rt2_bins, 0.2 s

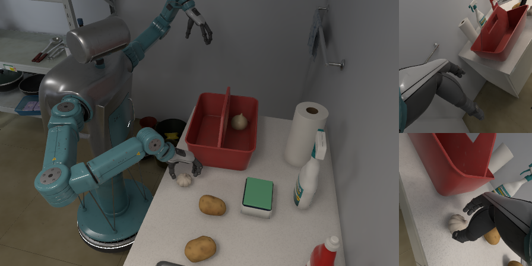R 512 -254 48, -1 0 -100, 86 50 -1, 59, tips 15 12 125, 21 85 126, 4 87 125. L 400 390 272, -1 0 -100, -94 34 0, 96, tips 15 12 123, 21 -106 124, 4 -106 125. Camera 731 -941 840, -18 75 -64, 97 24 1

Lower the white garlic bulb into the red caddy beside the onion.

0 128 128 116 128 128 128 69 128 127 128 128 128 128 128 129 128 128 128 128 128 128 128 0 128 128 128 128 128 128 128 128 128
